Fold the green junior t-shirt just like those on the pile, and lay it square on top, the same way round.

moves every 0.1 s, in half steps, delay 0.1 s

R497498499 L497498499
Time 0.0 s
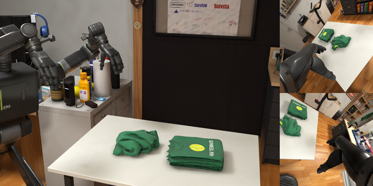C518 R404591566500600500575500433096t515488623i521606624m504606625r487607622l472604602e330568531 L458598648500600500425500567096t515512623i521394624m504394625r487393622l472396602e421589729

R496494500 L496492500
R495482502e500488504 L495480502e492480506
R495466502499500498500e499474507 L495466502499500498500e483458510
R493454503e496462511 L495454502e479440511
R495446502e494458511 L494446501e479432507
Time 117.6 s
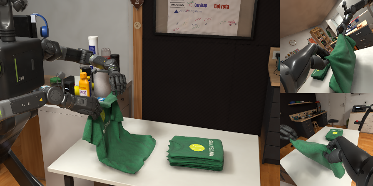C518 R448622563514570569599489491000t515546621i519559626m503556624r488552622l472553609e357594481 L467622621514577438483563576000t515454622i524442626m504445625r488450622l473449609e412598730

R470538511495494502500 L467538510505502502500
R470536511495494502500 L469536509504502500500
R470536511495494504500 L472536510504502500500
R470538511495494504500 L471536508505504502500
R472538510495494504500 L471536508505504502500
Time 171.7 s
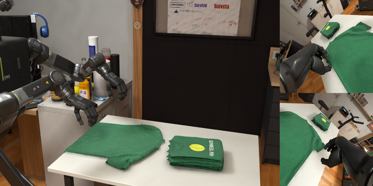C518 R443633561510600499598490484034t515523624i521571625m504571625r488572622l473574610e366596502 L469633636509600496414510550034t515477624i521429625m504429625r487428622l473426609e406619711

R542470475501500508500 L537470464505498507500
R542472475501500508500 L537472464505498507500
R540472476501500508500 L535472465505500507500
R536474478501500506500 L531474467502500505500
R520482487 L517482479
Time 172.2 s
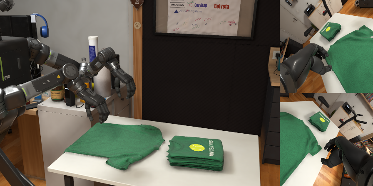C518 R456625554501600500599500484034t515523624i521571625m504571625r488572622l473574610e372590506 L480625626501600500413501549034t515477624i521429625m504429625r487428622l473426609e420613693

L506492493500498500500
R498498501500500500500
hold
R497498499
L497498499
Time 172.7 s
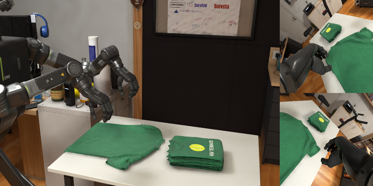C518 R458624553499600500599501485034t515523624i521571625m504571625r488572622l473574610e373589506 L482624624500600500412500548034t515477624i521429625m504429625r487428622l473426609e421613692

hold
B507505500
B518514500
B530524500
B539530500
B543533500
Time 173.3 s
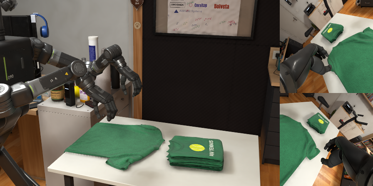C518 R464623555500600501599500484034t515523624i521571625m504571625r488572622l473574610e381589509 L488623626501600500412501548034t515477624i521429625m504429625r487428622l473426609e429613695

R505500502 B542532500
B537528500
B527521500
B515512500
hold
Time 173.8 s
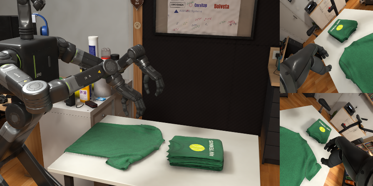C518 R492624564499600500599501485034t515523624i521571625m504571625r488572622l473574610e406589517 L516624635500600500412500548034t515477624i521429625m504429625r487428622l473426609e454613704

hold
hold
hold
hold
hold
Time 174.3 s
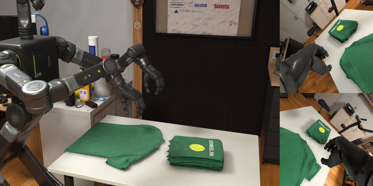C518 R491624564500600500599500484034t515523624i521571625m504571625r488572622l473574610e407589518 L515623635500600500412500548034t515477624i521429625m504429625r487428622l473426609e455613704

hold
hold
hold
hold
R507518497500502500500 L507518490
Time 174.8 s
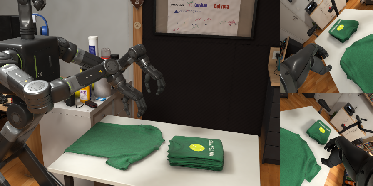C518 R492624564500600500599500484034t515523624i521571625m504571625r488572622l473574610e407589518 L516624636500600500412500548034t515477624i521429625m504429625r487428622l473426609e455613704

R515538495501502502500i500499500r500499500 L514536483501498502500
R520550496501502502500 L517548479501496502500t500496500i500502500m500501500
R520550496501504502500t500501500m500499500l500499500 L517548479501496502500t500500501i500501500r500501500l500501500
R517552495 L515552480501496502500t500497500i500502500
R515556495501504502500i500501500 L515556480501496502500t500501500i500500501
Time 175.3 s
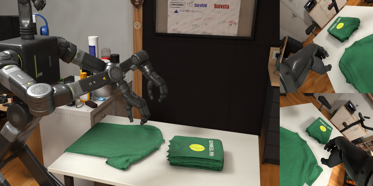C518 R496633563498600501598502482033t515523624i521570625m504571625r488571622l473573610e408593521 L520633632498600501411498546031t515475624i521430625m504429625r487428622l473427609e455615700

R516560497501504502500i500499500 L513560479501496502500i500499500
R514562498499504503500m500499500r500499500 L512560482503496501500t500501500i500500499r500501500
R513562499498504501500t500504499e509522520 L510562483502496499500i500500499
R510562498500506500500t500501500l500499500e506522519 L507562486500494500500m500499500l500501500
R505560502e504524518 L501562488501494502500t500496499i500502500m500501500
